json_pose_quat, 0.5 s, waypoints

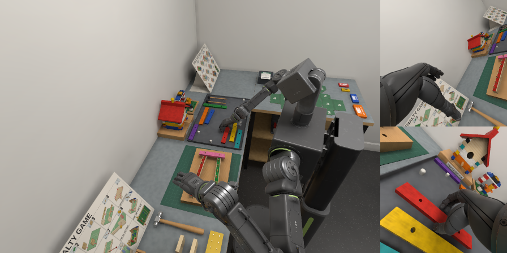R 453 -312 799, 0 0 -100, 99 14 0, 35, tips 13 15 105, 20 63 105, 5 63 106, -8 34 55, -18 33 50. L 331 401 1181, 32 -13 -94, -86 37 -34, 81, tips 13 10 103, 18 -89 104, 3 -90 105, -11 -90 102, -24 -88 86. Base. Camera 90 776 1845, 38 -65 -66, -89 -45 -7
{"right": {"position": [0.453, -0.312, 0.799], "rotation": [0.001, -0.654, -0.757, 0.002], "gripper": 0.035, "thumb": [0.013, 0.015, 0.105], "index": [0.020, 0.063, 0.105], "middle": [0.005, 0.063, 0.106], "ring": [-0.008, 0.034, 0.055], "little": [-0.018, 0.033, 0.050]}, "left": {"position": [0.331, 0.401, 1.181], "rotation": [0.097, -0.544, 0.821, -0.145], "gripper": 0.081, "thumb": [0.013, 0.010, 0.103], "index": [0.018, -0.089, 0.104], "middle": [0.003, -0.090, 0.105], "ring": [-0.011, -0.090, 0.102], "little": [-0.024, -0.088, 0.086]}, "base": [0.000, 0.000, 0.000]}

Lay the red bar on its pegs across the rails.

{"right": {"position": [0.453, -0.312, 0.798], "gripper": 0.010, "thumb": [0.014, 0.025, 0.105], "index": [0.018, 0.053, 0.105], "middle": [0.003, 0.053, 0.106]}}
